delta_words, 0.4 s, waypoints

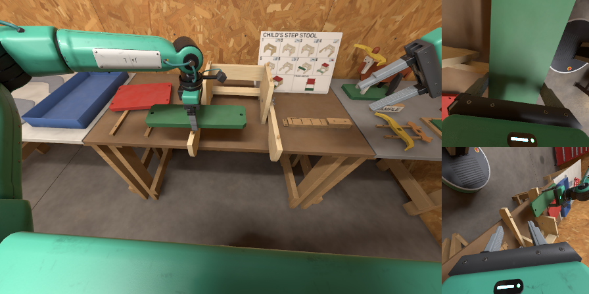R 340 209 322, -66 74 10, -70 -66 28, 55. L -87 383 459, 1 100 3, -4 3 -100, 104. Base. Camera 538, 0 77 63, 100 0 0

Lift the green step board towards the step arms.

R right 0 L right 102 down 2 near 32 tipnear 1 cw 2 close 10 B500500500
